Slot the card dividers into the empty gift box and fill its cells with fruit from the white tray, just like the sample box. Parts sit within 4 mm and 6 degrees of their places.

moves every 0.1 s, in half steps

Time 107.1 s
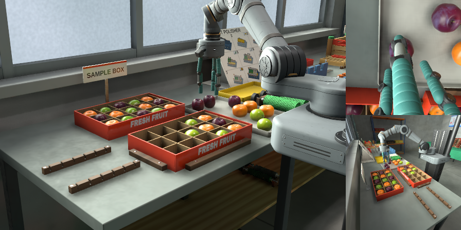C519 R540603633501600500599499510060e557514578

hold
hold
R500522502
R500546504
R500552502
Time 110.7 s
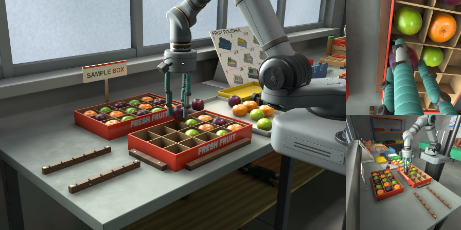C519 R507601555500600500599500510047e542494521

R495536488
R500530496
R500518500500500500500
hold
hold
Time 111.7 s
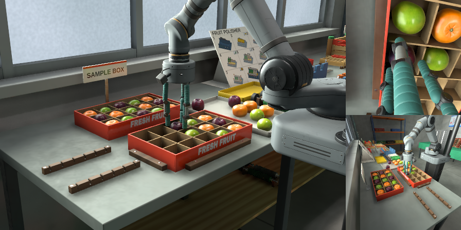C519 R506608554500600500599500510052e539497522

R500496502
R502476504
R505456514500500500507
R514456543500502500500
R522470572500506500500
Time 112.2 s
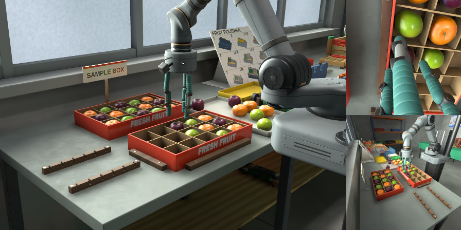C519 R508600560500600501600500509059e542494522

R526486592500506500500
R530496596500506500500
R530500596500506500500
R530502598500506500500
R530502598500506500500
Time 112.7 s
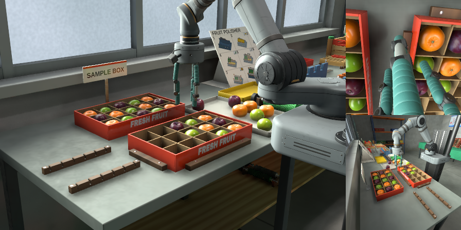C519 R516599586500600500600500503059e545498540

R530500598500506500500e509528567
R530502598500506500500
R530504596502506500500
R530508592502506502500
R525512582
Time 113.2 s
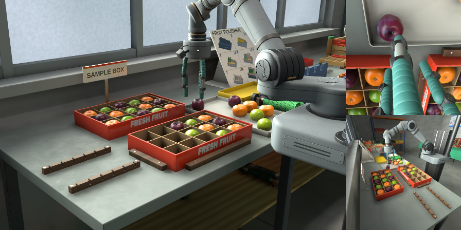C519 R525600612500600500600500498059e548505559

R519514567502504500500
R514514549
R508508527
hold
R498500500500500502500
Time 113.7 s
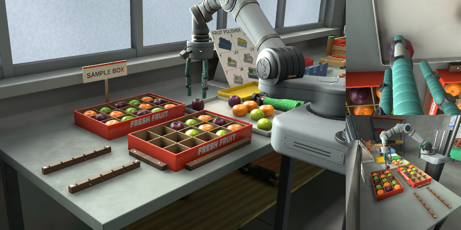C519 R528602620501600500600499496059e550511569

R498500498
hold
R500504500
R500524500
R498544498
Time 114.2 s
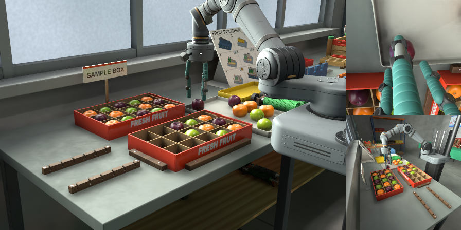C519 R528604620500600500600500496059e550511569

R498550500
R498540500
R500522500
hold
hold
R500498500500500500486
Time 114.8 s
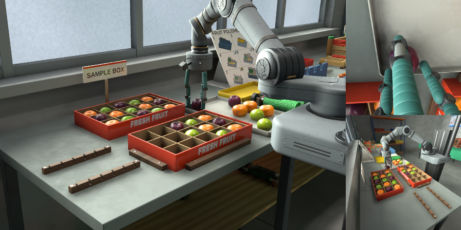C519 R527613620500600500600500496059e549515570

hold
hold
hold
hold
hold
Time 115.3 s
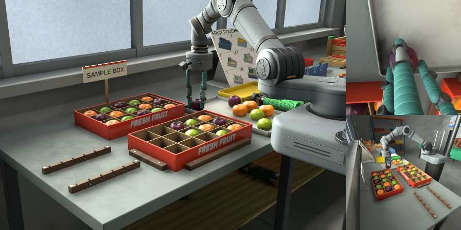C519 R527613620500600500600500496048e549515570

R500496500
R500470500
R500442494
R501430468500508500500
R503438436500518500500
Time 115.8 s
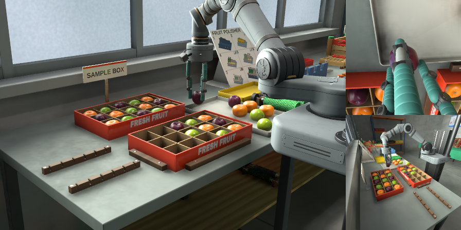C519 R527603618500600500600500494047e550509566

R503462407500522500500
R503484391500524498500
R505496387500524498500
R505500387498524498500
R505500387498524498500
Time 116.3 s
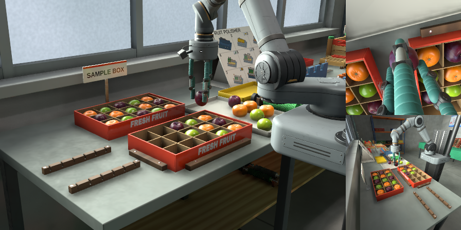C519 R528597590499600501596501472047e552496542

R505500389498524498500
R505500389498524498500
R505500389498524498500
R505500387498524498500
R505500389498524498500
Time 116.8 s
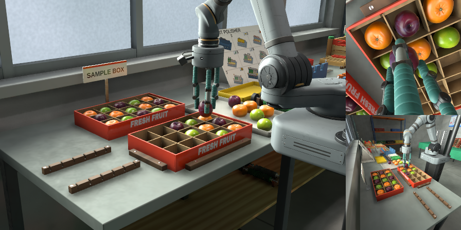C519 R529597559499600501587501451047e555489518

R504500395500522498500
R504500399500522498500
R505506409498520498500
R504514423498516500500e510500453
R502528446498512500500e500506472
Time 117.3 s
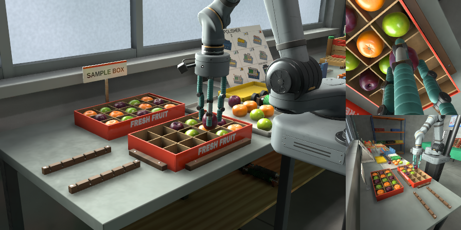C519 R530599534500600501576501435047e559486500

R503538464498508500500
R501538482
R500532496
R500518500
hold
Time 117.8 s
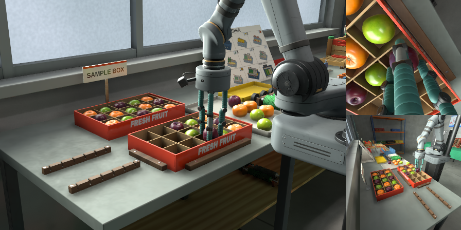C519 R530608529500600500574500433047e556488501

R500500500
hold
R500500500500500500505
hold
hold
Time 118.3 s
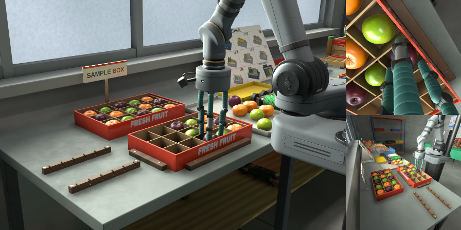C519 R530608529500600500574500433052e556488501

hold
R500496500
R504476504
R515454513500498500509
R541456533500494500500
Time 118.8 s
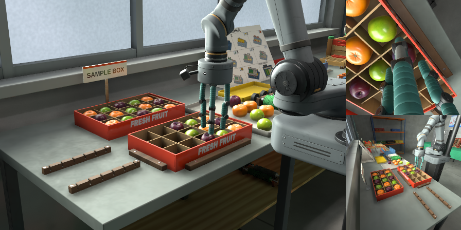C519 R532601531499600500575501434055e559486499

R564472553500492498500
R580488566500490498500
R584498569500490500500
R586502567500490500500
R588500569500490498500
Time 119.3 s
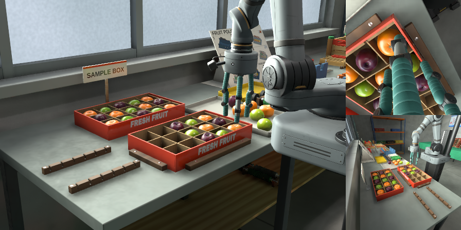C519 R554599548499600500581501441061e566484506

R586500569500490498500
R584504569500490498500
R579508564502490498500
R575512560502490498500
R562514549
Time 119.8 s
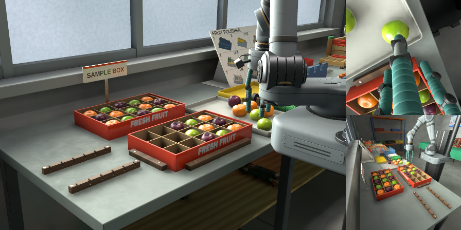C519 R576601565499600500586500449061e572485521

R545514538500496498500
R524510520
hold
hold
R500498498502500500500
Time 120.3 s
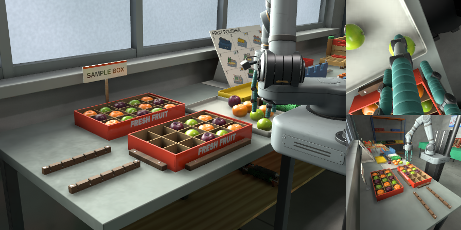C519 R581602569500600500586500450061e574487528

hold
hold
R500526500500494500500e503514512
R500550500500490500500
R500554498500492500500
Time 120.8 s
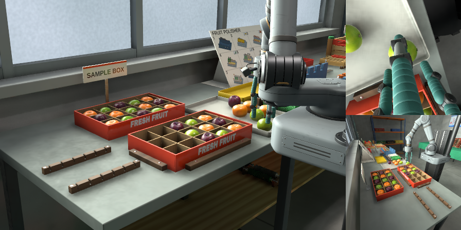C519 R581609569500600500589500454061e575489530

R500542500
R500522500
hold
R500500498
R500500500500500500485
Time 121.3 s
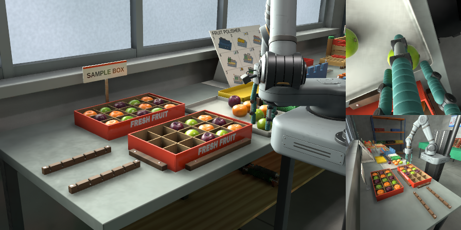C519 R581613568500600500589500454061e575491534

hold
hold
hold
hold
hold
R500496500
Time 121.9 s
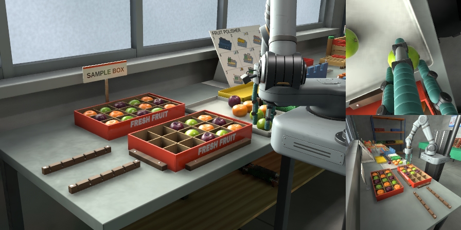C519 R581613569500600500589500454049e575491534

R500472500
R496446496
R480434482500504500500
R459438465500506500500
R438458449500508500500
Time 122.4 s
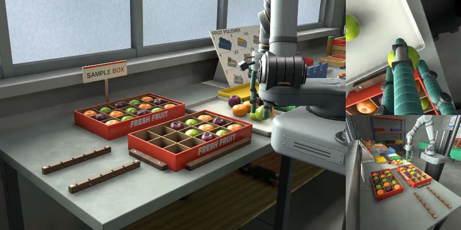C519 R576601565500600501588500452048e572486522

R425482438498508500500
R422496434498508500500
R420500434500508500500
R420500432500510500500
R420500432498510500500
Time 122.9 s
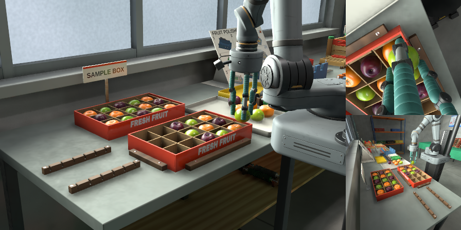C519 R555598548501600501584500445048e567484505

R420500434498510502500
R421500436498510502500
R420500434500508502500
R420500434500508502500
R423500438498510502500
